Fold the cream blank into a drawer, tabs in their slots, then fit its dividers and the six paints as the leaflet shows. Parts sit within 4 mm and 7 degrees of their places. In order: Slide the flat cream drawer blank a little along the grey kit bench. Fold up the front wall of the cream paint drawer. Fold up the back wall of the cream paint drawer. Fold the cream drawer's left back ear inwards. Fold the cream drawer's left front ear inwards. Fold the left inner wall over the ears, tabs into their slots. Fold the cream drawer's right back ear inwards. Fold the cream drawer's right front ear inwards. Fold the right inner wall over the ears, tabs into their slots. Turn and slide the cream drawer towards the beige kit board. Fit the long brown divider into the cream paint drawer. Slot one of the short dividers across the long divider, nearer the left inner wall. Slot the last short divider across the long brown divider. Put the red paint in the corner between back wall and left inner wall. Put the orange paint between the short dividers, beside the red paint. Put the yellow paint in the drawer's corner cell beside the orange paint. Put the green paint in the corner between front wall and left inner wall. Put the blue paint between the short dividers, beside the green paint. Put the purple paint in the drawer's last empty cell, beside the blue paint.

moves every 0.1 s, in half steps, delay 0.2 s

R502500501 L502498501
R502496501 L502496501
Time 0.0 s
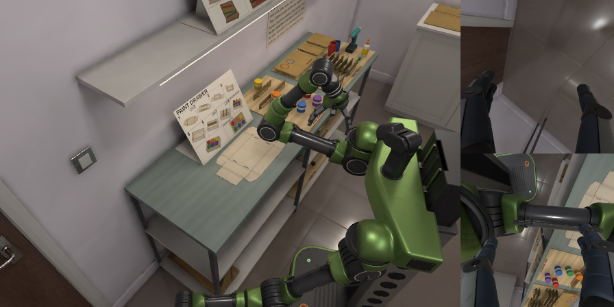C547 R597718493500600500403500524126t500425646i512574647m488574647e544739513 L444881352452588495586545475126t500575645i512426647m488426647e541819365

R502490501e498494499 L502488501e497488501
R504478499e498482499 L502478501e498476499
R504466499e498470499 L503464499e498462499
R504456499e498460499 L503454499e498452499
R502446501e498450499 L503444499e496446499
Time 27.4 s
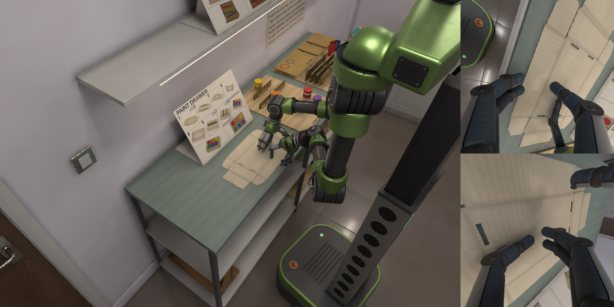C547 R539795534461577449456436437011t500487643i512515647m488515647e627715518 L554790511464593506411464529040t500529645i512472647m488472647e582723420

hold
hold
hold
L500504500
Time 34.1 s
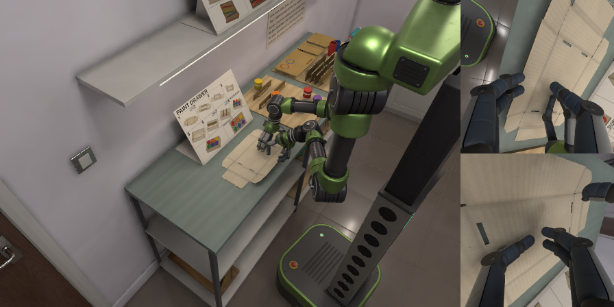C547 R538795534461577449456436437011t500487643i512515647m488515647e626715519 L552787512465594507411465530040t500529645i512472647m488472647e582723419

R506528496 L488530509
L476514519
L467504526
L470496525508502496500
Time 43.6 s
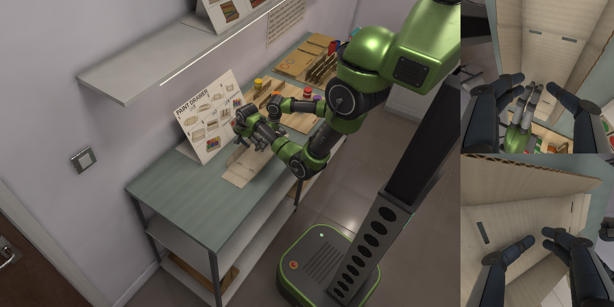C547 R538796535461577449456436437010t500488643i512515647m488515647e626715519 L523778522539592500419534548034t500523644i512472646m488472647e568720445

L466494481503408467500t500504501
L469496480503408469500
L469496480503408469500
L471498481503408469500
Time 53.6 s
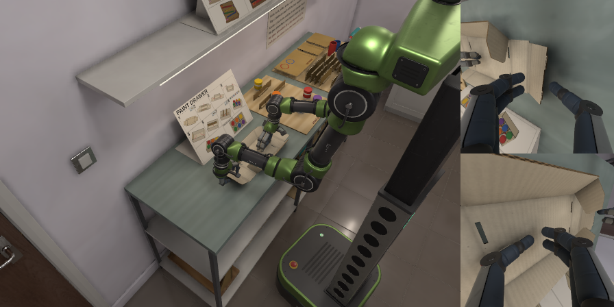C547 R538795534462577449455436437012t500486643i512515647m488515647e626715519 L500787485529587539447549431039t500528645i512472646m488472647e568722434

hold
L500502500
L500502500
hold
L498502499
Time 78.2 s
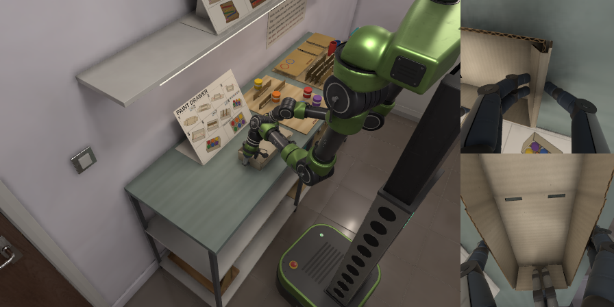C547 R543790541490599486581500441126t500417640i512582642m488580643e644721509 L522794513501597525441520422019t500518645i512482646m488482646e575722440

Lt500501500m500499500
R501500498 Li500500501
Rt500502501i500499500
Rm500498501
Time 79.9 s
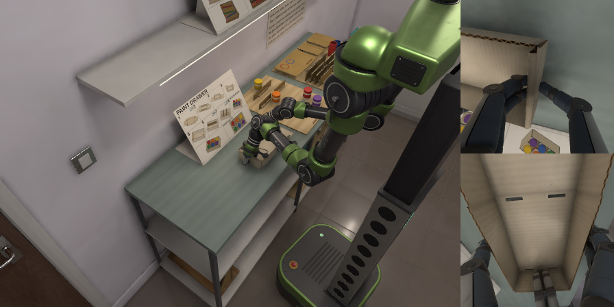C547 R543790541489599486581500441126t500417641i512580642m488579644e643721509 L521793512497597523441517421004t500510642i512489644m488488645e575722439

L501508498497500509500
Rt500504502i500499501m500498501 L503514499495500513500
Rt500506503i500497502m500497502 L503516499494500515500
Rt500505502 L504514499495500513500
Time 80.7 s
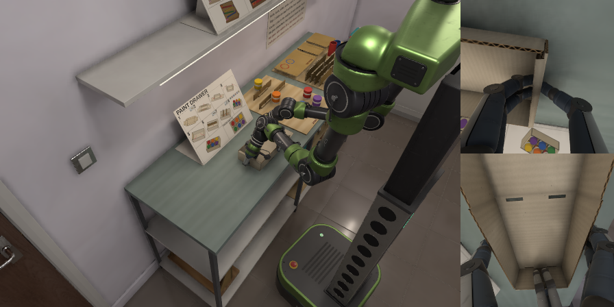C547 R543790541490599486581500441126t500420642i512579643m488578645e643721509 L521795512486597519440507420003t500510643i512490643m488490644e576722439

Ri500502499 Lt500482490m500514494
hold
hold
hold
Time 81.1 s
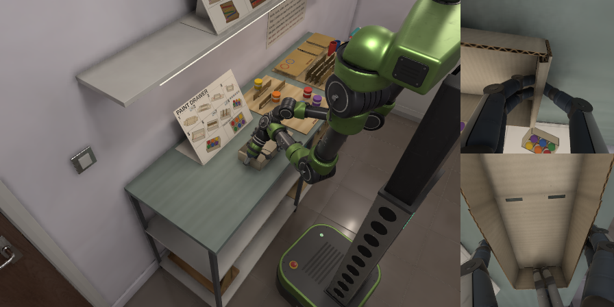C547 R543790541490599486581500441126t500418642i512580643m488578644e643721509 L521795512481597516440502420003t500510642i512491643m488490644e576722441

L501524496497500501500
L501528496
L501532496
L501534496
L501534496
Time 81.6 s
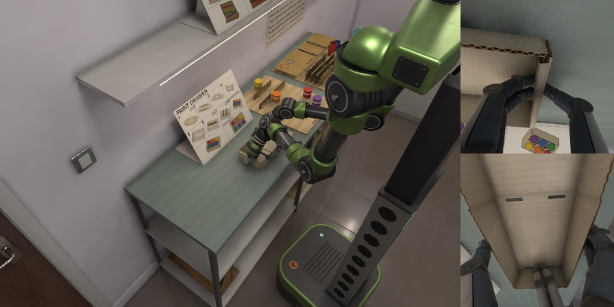C547 R543790541490599486581500441126t500418642i512581642m488578644e643721509 L521796512480597516441501420003t500510641i512490643m488490644e576722441

Rt500500499m500504498
L501530496496500499500
hold
hold
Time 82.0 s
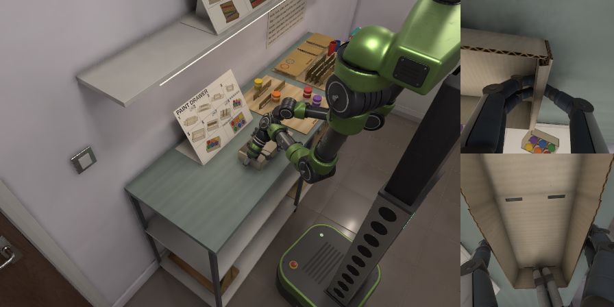C547 R543790541490599486581500441126t500418642i512581642m488578644e643721509 L521796512480597516440501420003t500510641i512490643m488489644e576722441

hold
Rt500500501 L497502501500500500500
R497502501
hold
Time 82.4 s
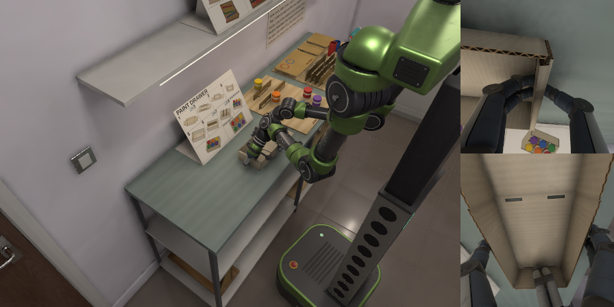C547 R543790541490599486581500441126t500418641i512581642m488581643e643721509 L521796512480597515440500420003t500510641i512490643m488489644e576722442

hold
hold
L503516497
L504528495499500497500
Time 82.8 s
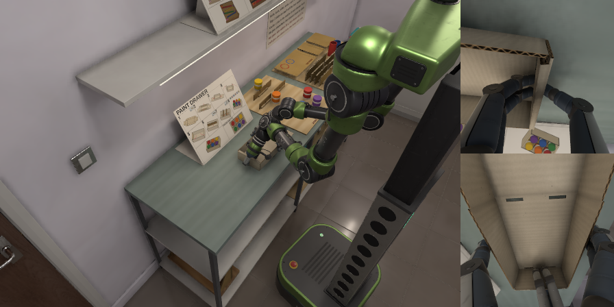C547 R543790541490599486581500441126t500417641i512581642m488581643e643721509 L521796513480597515440500420003t500510641i512490643m488489644e576722441

L506534496
Rt500501500 L504536495
hold
Rt500502500 L505536493
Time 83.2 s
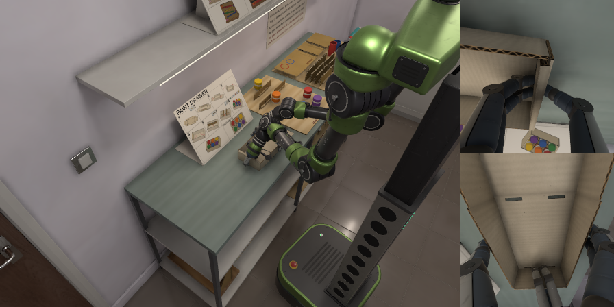C547 R543790541490599486581500441126t500417641i512581642m488581643e643721509 L521796513480597516440501420003t500510641i512490643m488490644e575721442

Rt500502501
hold
R499500502
L505532493
L503516492501504492500
L503500492505508487500
L503498492505508487500
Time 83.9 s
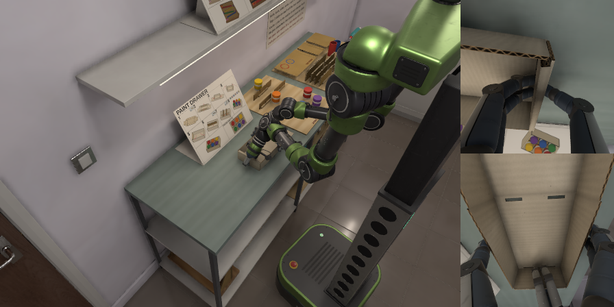C547 R543790541490599486581500441126t500418641i512581642m488581643e643721509 L521797513481597516440502420003t500510641i512491642m488490644e575722442

R501500498500502500500
hold
R503498497
hold
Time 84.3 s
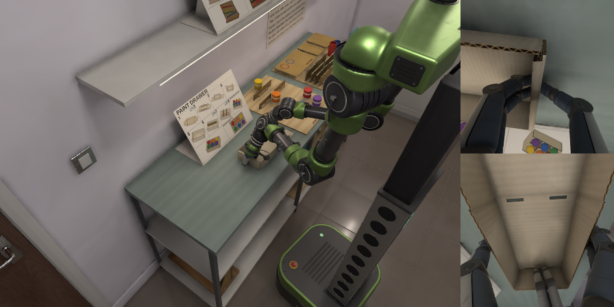C547 R543790541490599486580500440126t500418641i512581642m488581643e643721509 L521796513487597519438507422003t500509641i512489644m488489645e576722439

L503500499501500498500t500487495i500512496m500511496
Rt500499500 L502498501504500489500t500496499i500504499m500504499
L504496501507500481500t500501500i500499500m500499500
L503494503507500481500t500502500i500498500m500498500
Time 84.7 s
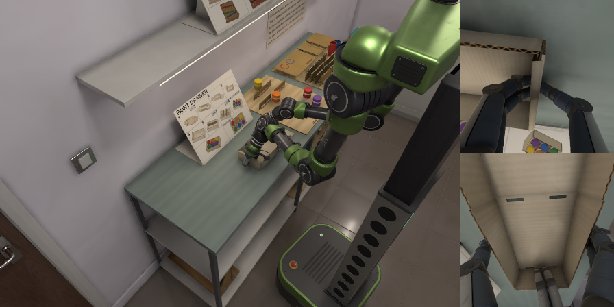C547 R543790541490599486580500440126t500418642i512581642m488581643e643721509 L521796512487597519438507422004t500510642i512489644m488489645e576722439

L502492501t500502499i500497499m500497499
Rt500501500i500500501 L502492501
L503494499i500500499
Lm500501500
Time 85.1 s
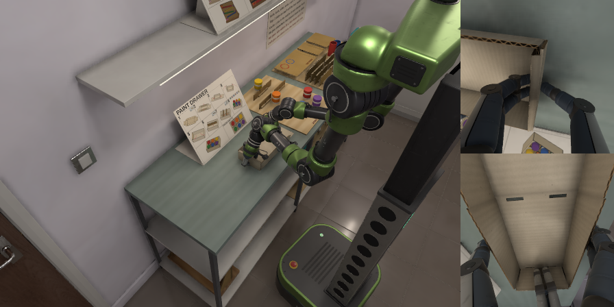C547 R543790541490599486580500440126t500417641i512582642m488581642e643721509 L521795513496597523439516422012t500514642i512485644m488485645e575722439

Rt500501500i500498501
Lt500498499m500502500
Rt500502501i500497501 Li500503499
Lt500497499
L501494498m500502499
L499472496499500502500m500503499
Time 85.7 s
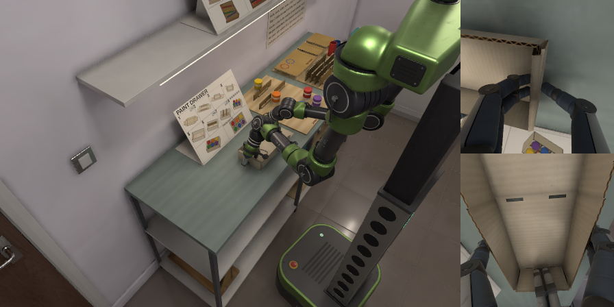C547 R543790541490599486580500440126t500417641i512582642m488581642e643721509 L522795513496597523439516422012t500514642i512485644m488484645e575722439

L498448495499500504500i500503499
L499434496t500497499
Ri500497502 L498440495i500504499
L489456483492502497500
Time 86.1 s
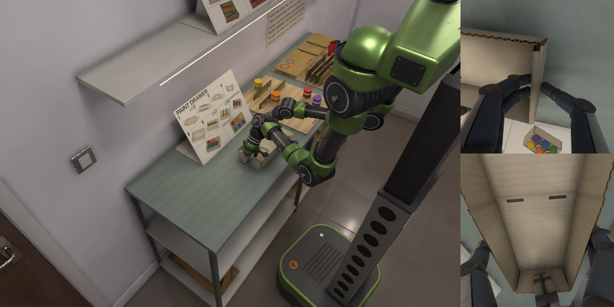C547 R543790541490599486580500440126t500417641i512582642m488582642e643721509 L521790512495597522439515422011t500513641i512485644m488485645e576722438

L480472473486502493500
Ri500497501 L481492476486502493500t500500501i500501500m500498500
Ri500497501 L490508488t500502501i500497501m500497501
Rt500501501 L498518495
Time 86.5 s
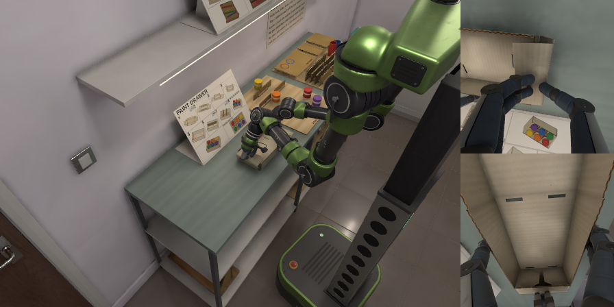C547 R543790541490599486580500440126t500418641i512582643m488582642e643721509 L518782509498599517438512422006t500511641i512488643m488487644e575722439

L501518498i500496501
L503516499i500497501
Rt500502501 L503520499i500496502m500499500
L503522499
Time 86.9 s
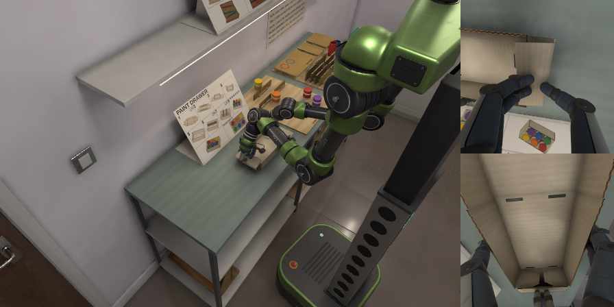C547 R543790541489599486580500440126t500417641i512581643m488582642e643721509 L518784509499599515438511422010t500513642i512487643m488485645e574722440

L501526496497500501500i500495503m500498501
L501528496i500493505m500497502
hold
L501522496i500492506m500496503
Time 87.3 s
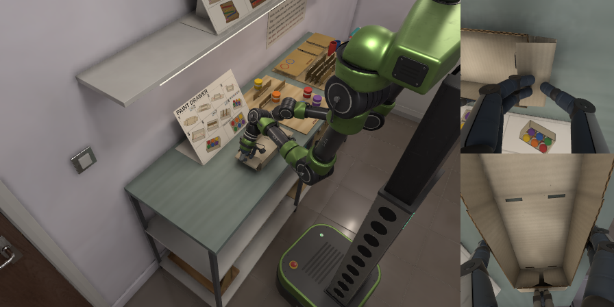C547 R543790541489599486580500440126t500417641i512581643m488582642e643721509 L518784509499599515438511422009t500513642i512488641m488486643e574722440

Ri500499501 L501516496i500491506
L501506496i500490507m500495504
L501498496i500489507
L501492496m500495503
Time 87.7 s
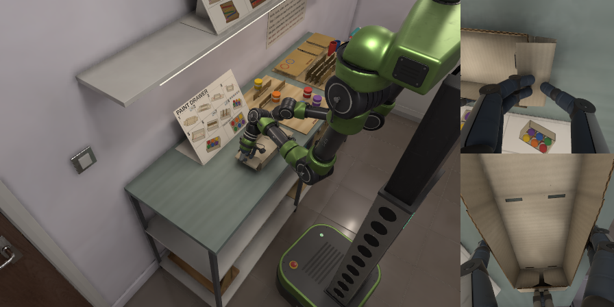C547 R543790541489599486580500440126t500417641i512581642m488582642e643721509 L518784509499599515438511422010t500513642i512488642m488485644e574722440

L503488499i500490506m500496502
Li500492504m500500499
Rt500502501i500497501 Lm500502498
L503498499i500499499m500503498
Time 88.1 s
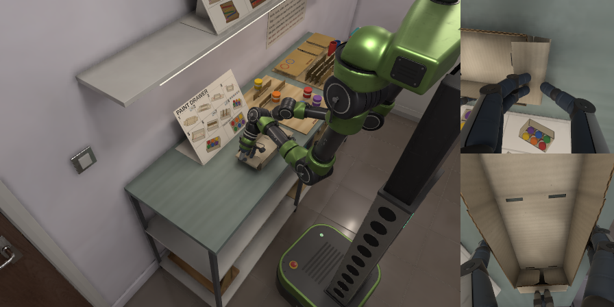C547 R543790541490599486580500440126t500418641i512582642m488582642e643721509 L518782508499599514438511422016t500513642i512479649m488481647e574722440

Ri500496501 Li500501498
Li500502498
Li500503498
Li500504498
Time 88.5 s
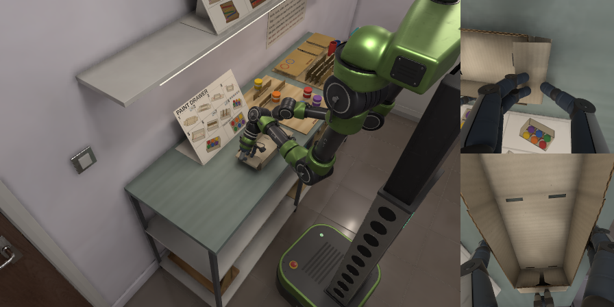C547 R543790541489599486580500440126t500418641i512581642m488582642e643721509 L518782508498599514438510422015t500513642i512479648m488483645e574722440

Li500504498
Ri500499501
Li500502499
hold
